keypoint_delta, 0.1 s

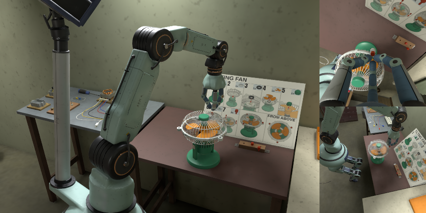R 202 585 1143, -2 100 -3, 86 0 -52, 6, tips 0 -11 146, 10 6 146, -9 6 146. Base. Camera 797, -2 45 89, 100 5 0

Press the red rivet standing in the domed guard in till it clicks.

R500501500506500512495499488t500499500i500500500m500501500 B500500500
